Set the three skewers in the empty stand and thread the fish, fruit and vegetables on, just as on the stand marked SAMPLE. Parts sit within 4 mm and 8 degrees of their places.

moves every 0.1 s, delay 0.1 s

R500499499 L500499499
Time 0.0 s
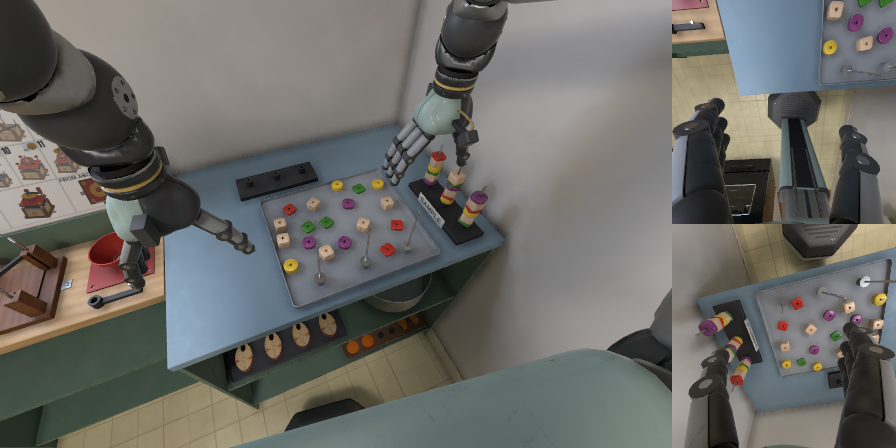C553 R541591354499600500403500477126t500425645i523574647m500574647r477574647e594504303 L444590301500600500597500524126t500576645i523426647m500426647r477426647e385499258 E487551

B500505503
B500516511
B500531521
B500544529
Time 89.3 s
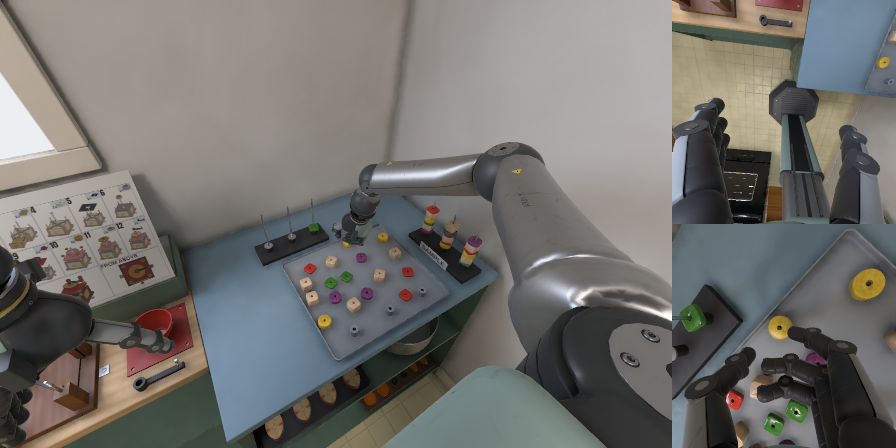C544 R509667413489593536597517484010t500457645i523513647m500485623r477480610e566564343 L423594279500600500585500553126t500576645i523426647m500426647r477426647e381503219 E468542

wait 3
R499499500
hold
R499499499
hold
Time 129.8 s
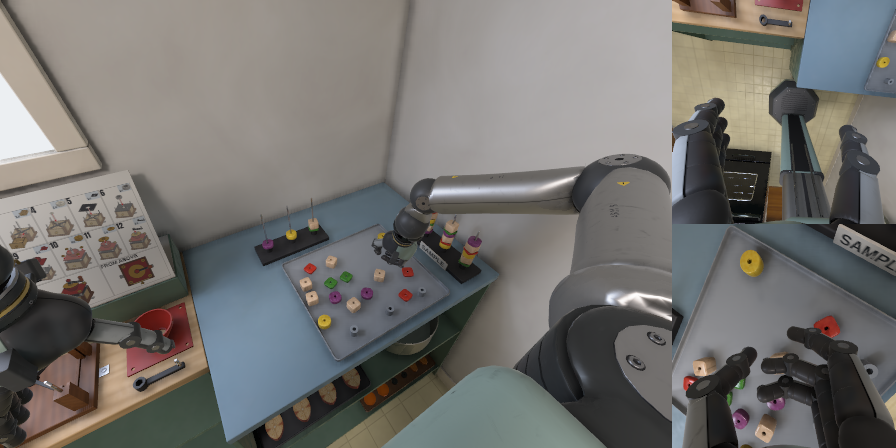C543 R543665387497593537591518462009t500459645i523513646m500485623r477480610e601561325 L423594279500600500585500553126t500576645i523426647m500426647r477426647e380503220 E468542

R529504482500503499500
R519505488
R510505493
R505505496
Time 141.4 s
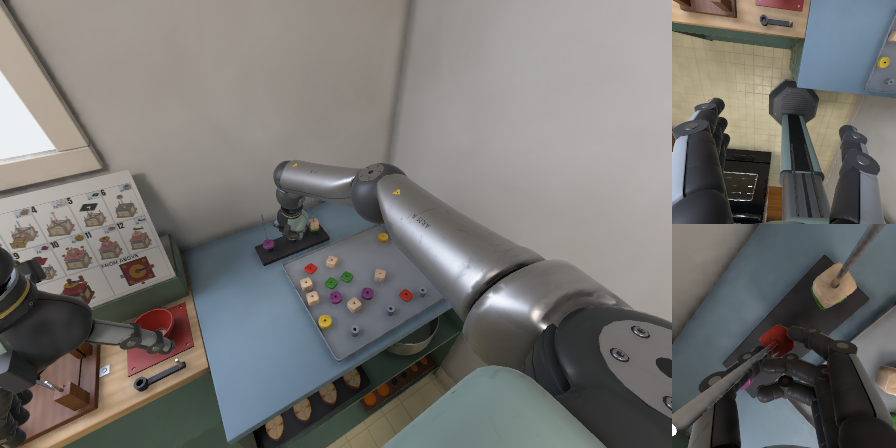C543 R461665418489593536597518484000t500471646i523513647m500485623r477480610e516571340 L424594279500600500585500553126t500576645i523426647m500426647r477426647e381503220 E468542

hold
hold
Rt500493500i500502500
Rt500492501i500501500
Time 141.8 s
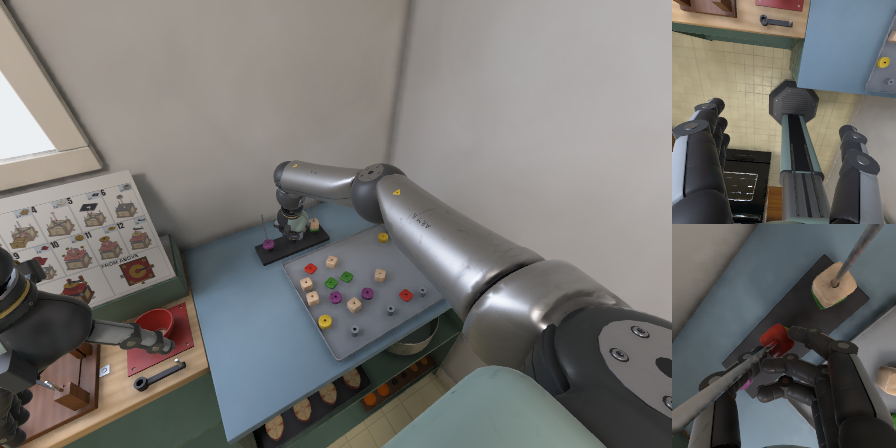C543 R461665418489593536597517484000t500470646i523514647m500485623r477480610e516571340 L424594279500600500585500553126t500576645i523426647m500426647r477426647e381503220 E468542

R503499499t500491501i500499500
Rt500492500i500499500
Rt500495499
hold
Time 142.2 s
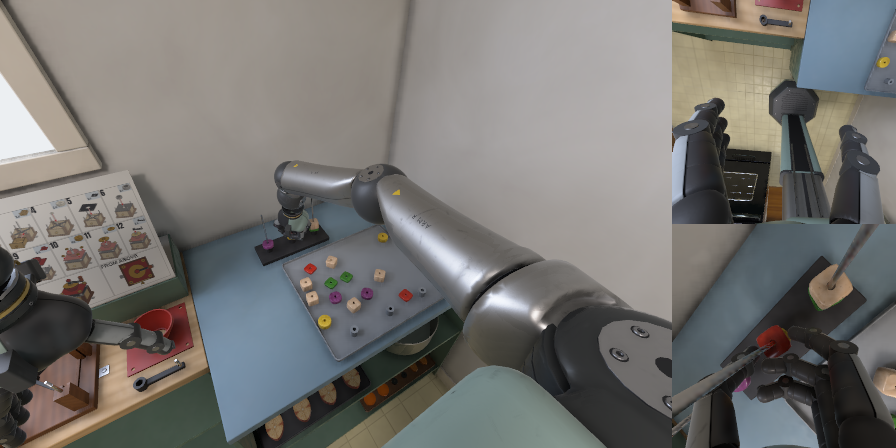C544 R461666418489593536597517484006t500461647i523513647m500485623r477480610e516572340 L424594279500600500585500553126t500576645i523426647m500426647r477426647e381503219 E468542

Rt500499499
Rt500500499
hold
hold
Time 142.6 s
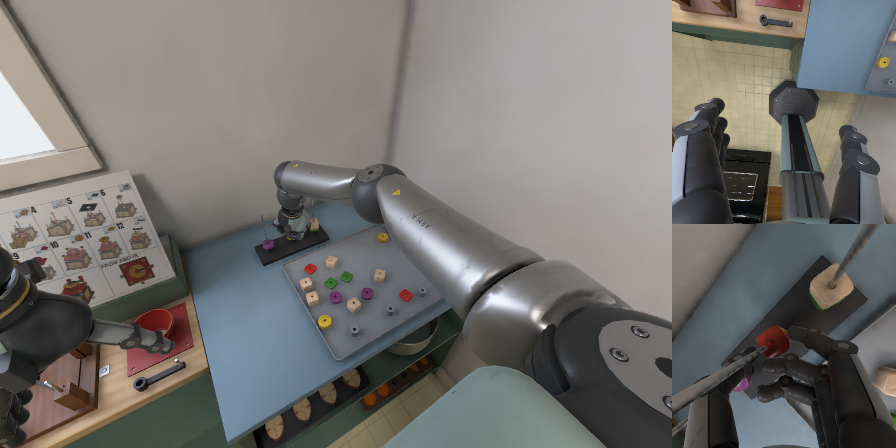C543 R461666418489593536597517484007t500460646i523513647m500485623r477480610e516572340 L424594279500600500585500553126t500576645i523426647m500426647r477426647e381503219 E468542

R504497493
R507496486
R513493478
R517492469
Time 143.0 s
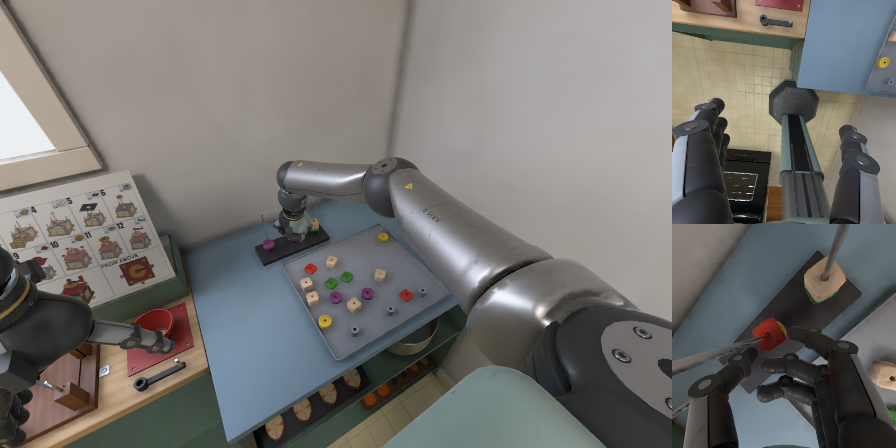C544 R463665414489593536597517484007t500460646i523513647m500485623r477480610e521570342 L424594279501600500585500553126t500576645i523426647m500426647r477426647e381503219 E468542

R523491463500499500500
R527493459500497500500
R529495458499495500500
R530498458499494500500
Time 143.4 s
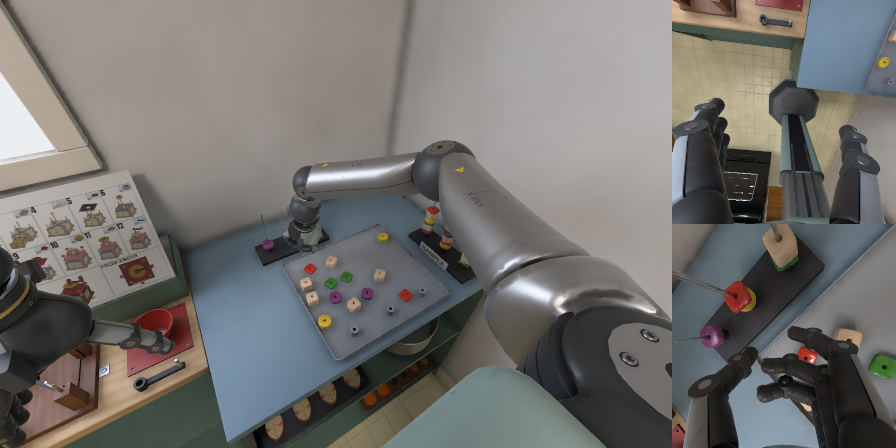C543 R474662396488593536598517488007t500460645i523513647m500485623r477480610e547564346 L423594279500600500585500553126t500576645i523426647m500426647r477426647e381503220 E468542

R532499459500493500500
R533499460500492500500
R533500461499491500500e541495492
R532501461499491500500
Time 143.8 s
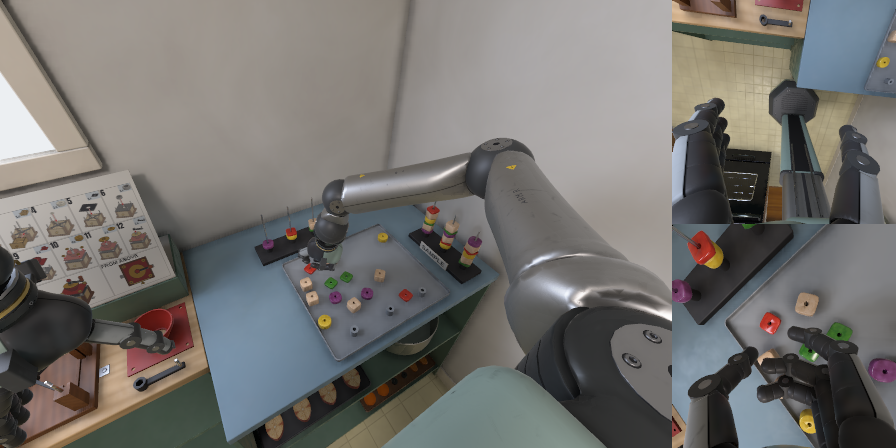C543 R489662379484593534598518500007t500460645i523513647m500485623r477480610e567562343 L423594279500600500585500553126t500576645i523426647m500426647r477426647e381503220 E468542

R532501461499491500500
R532501461500491500500
R532501462500492500500
R529502464499493500500
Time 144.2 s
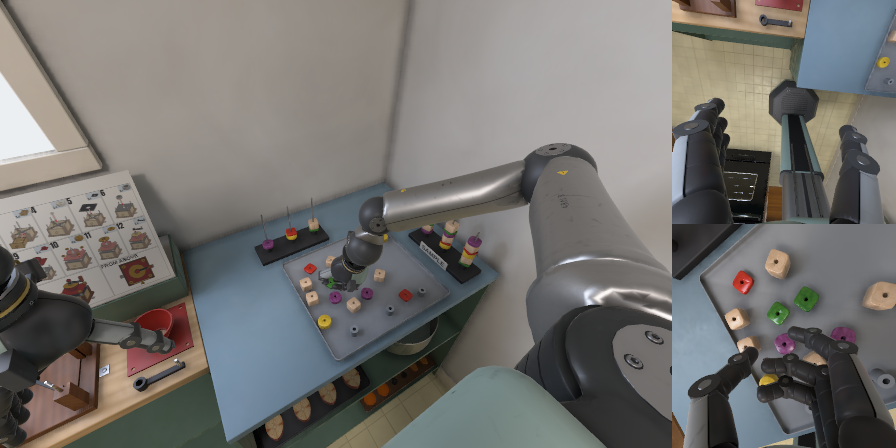C543 R501663364480593532598518511007t500460645i523513647m500485623r477480610e581562338 L423594279500600500585500553126t500576645i523426647m500426647r477426647e380503220 E468542

R524504470499495500500
R517504478500497500500
R511505485
R507505490
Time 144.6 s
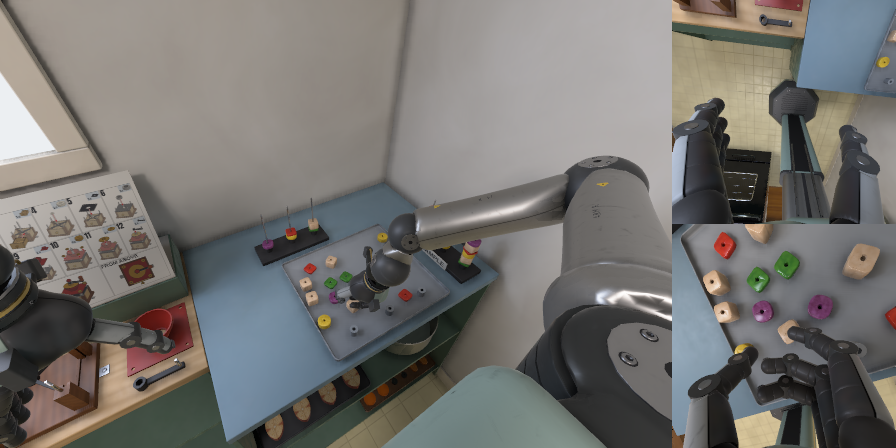C543 R510665352477593530597518518007t500460645i523513647m500485623r477480610e593563331 L423594279500600500585500553126t500576645i523426647m500426647r477426647e380503220 E468542

R503504495
R501503498
R500502499500499500500
hold
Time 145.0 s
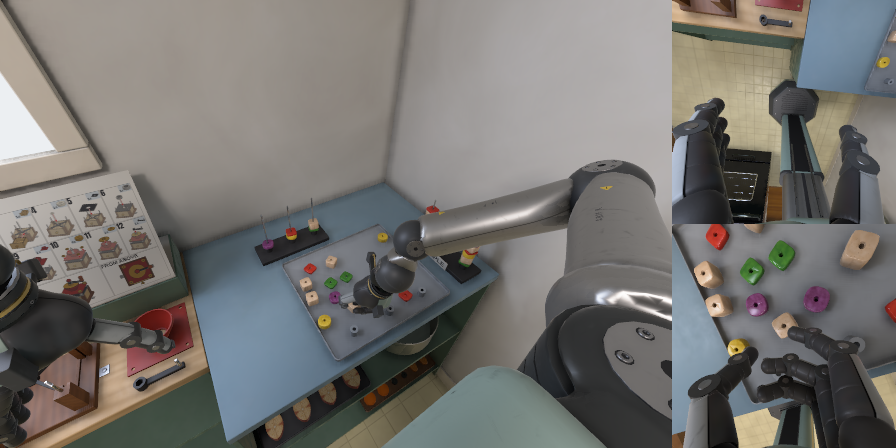C543 R512667351478593530597518518007t500460645i523513647m500485623r477480610e595564330 L423594279500600500585500553126t500576645i523426647m500426647r477426647e380503220 E468542

hold
hold
R500504503
R500509507e495499505
R500515509
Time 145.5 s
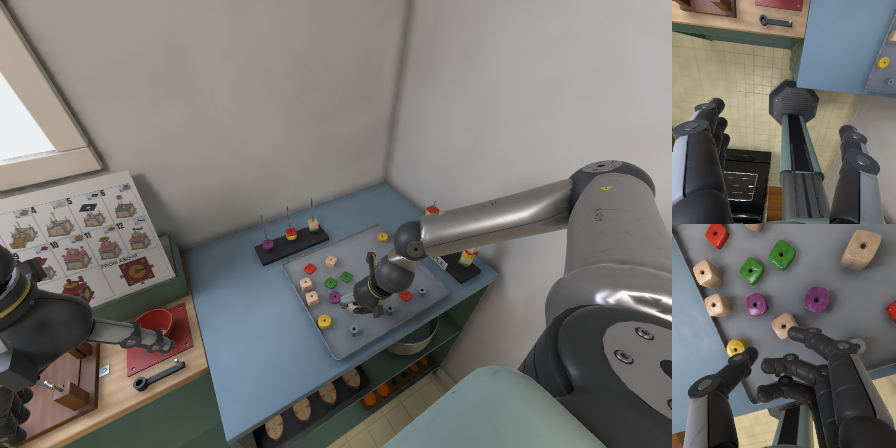C543 R512669352478593530597518518007t500460645i523513647m500485623r477480610e594564331 L423594279500600500585500553126t500576645i523426647m500426647r477426647e380503220 E468542

R501519510
R501518505
R500513501
R500508499
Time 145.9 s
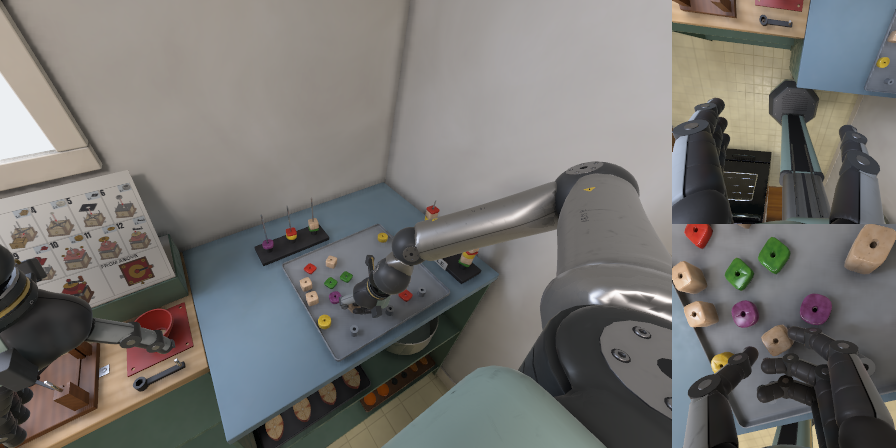C543 R512676355478593529597518518007t500460645i523513647m500485623r477480610e592567332 L423594279500600500585500553126t500576645i523426647m500426647r477426647e380503220 E468542

R500504499
R500501498
R500500498
hold
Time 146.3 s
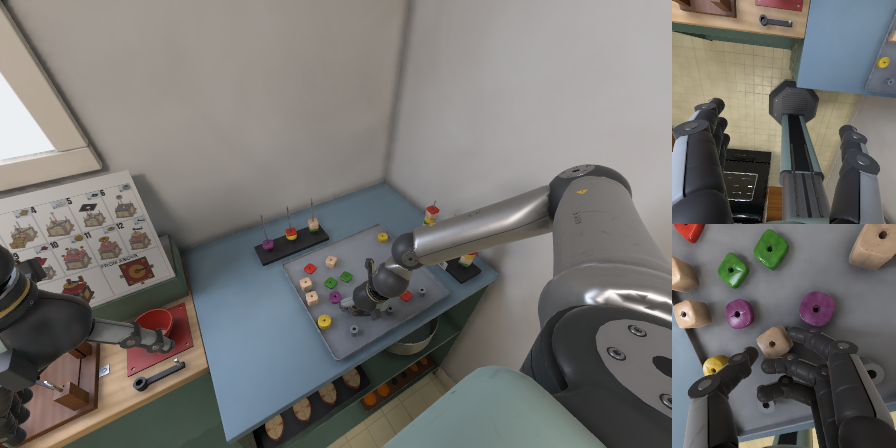C543 R512678356477593530597518518007t500460645i523513647m500485623r477480610e592567332 L423594279500600500585500553126t500576645i523426647m500426647r477426647e380503220 E468542

hold
Rt500507499
Rt500506500
hold
Rt500504500
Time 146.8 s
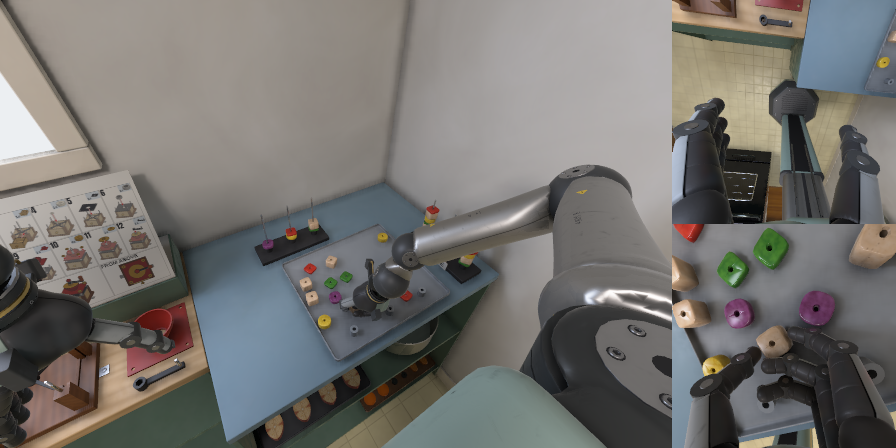C543 R512679356477593530597518518002t500466645i523513647m500485623r477480610e592567332 L423594279500600500585500553126t500576645i523426647m500426647r477426647e380503220 E468542

Rt500504500
Rt500504500
Rt500504500
Rt500504500
Rt500504500
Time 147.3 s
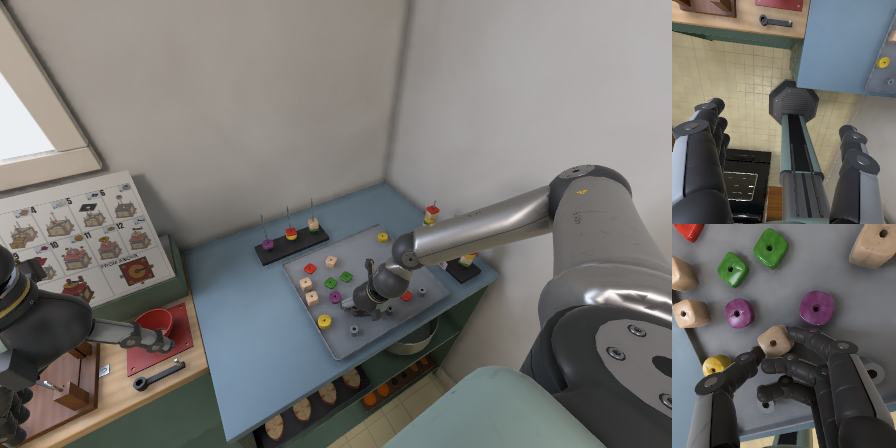C543 R512679356477593530597518518000t500470645i523513647m500485623r477480610e592567332 L423594279500600500585500553126t500576645i523426647m500426647r477426647e380503220 E468542

Rt500504500
Rt500504500i500499500
R500499499t500504500
R500498499t500504500i500498500
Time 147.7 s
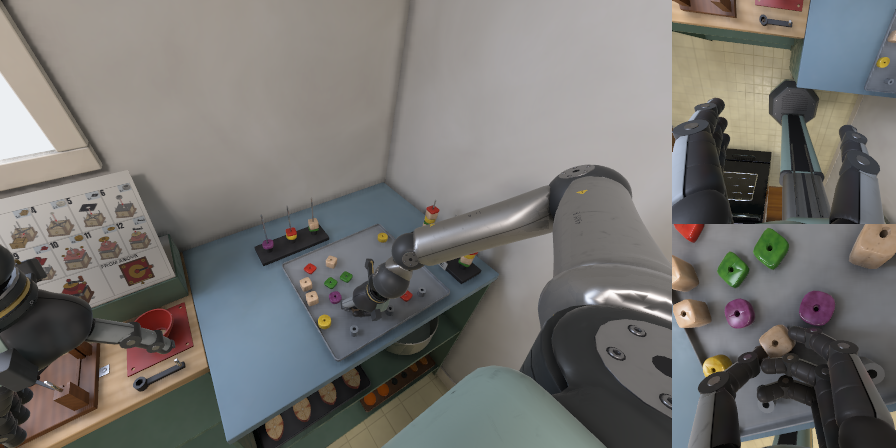C543 R512678356477593530597518518000t500473646i523514647m500485623r477480610e592567332 L423594279500600500585500553126t500576645i523426647m500426647r477426647e380503220 E468542

R500493499i500497500
R498486500i500496499
R490479505500501500500
R481476511
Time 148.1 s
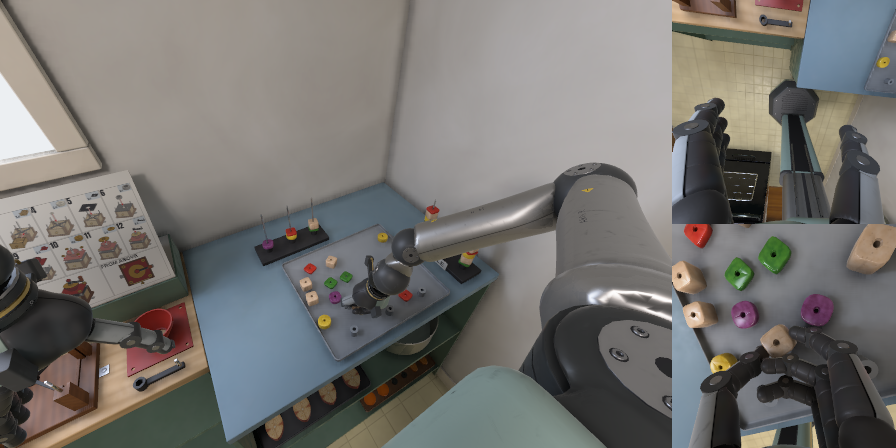C543 R511675356477593530597518518000t500474646i523515648m500485623r477480610e592566332 L423594279500600500585500553126t500576645i523426647m500426647r477426647e380503220 E468542

R471474516500502500500
R464473521500504499500
R460474524500504499500
R458475524500504500500e457487519
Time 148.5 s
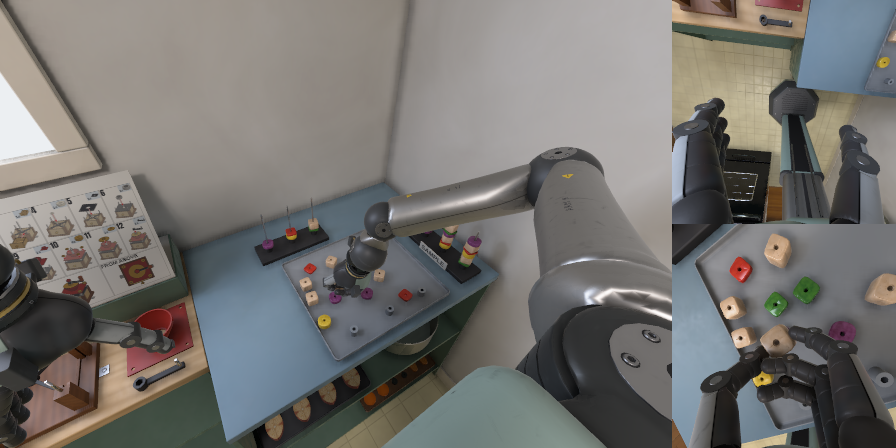C543 R496662366479593531598518514000t500474646i523514647m500485623r477480610e579562339 L423594279500600500585500553126t500576645i523426647m500426647r477426647e381503220 E468542

R458476523500505500500
R459476524501506500500
R460476524501506500500
R459476523500505500500
